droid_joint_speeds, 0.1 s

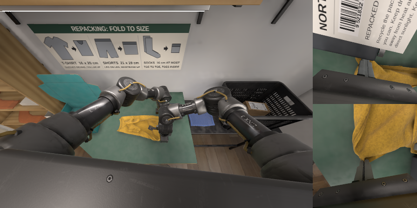R joints 68 -1 -116 94 -66 -27 90, 362 -16 36, 5 1 -100, 99 10 5, 3. L joints 71 -10 -123 50 -56 3 72, 527 9 18, 0 0 -100, -100 -10 0, 0. Torso joints 883. Base. Head 6 54. Camera 121 7 769, 58 6 -81, 10 -99 0

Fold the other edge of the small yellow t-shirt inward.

[-0.03, 0.07, -0.07, 0.28, -0.05, -0.29, 0.22, 1.00, 0.00, 0.00, 0.00, -0.01, 0.00, 0.00, 0.00, 1.00, 0.000, 0.000, 0.000, 0.00, 0.00, 0.00]
